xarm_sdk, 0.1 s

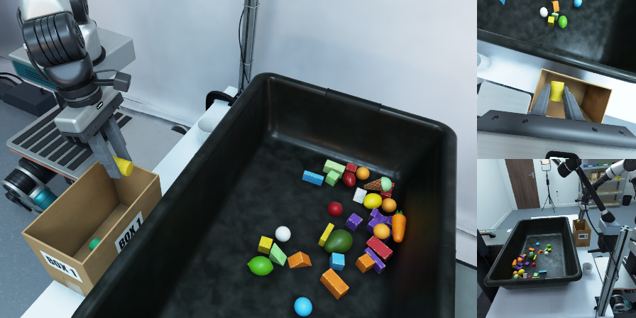R 415 -302 816, 21 3 -98, 15 -99 0, 30. Camera 825 -665 1376, -26 64 -72, 90 43 6
arm.set_servo_cartesian([415.0, -302.4, 816.1, 180.0, -12.4, 8.9])
arm.set_gripper_position(201)

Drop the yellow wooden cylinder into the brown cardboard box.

arm.set_servo_cartesian([386.9, -321.2, 788.4, 179.9, -12.2, 8.9])
arm.set_gripper_position(135)
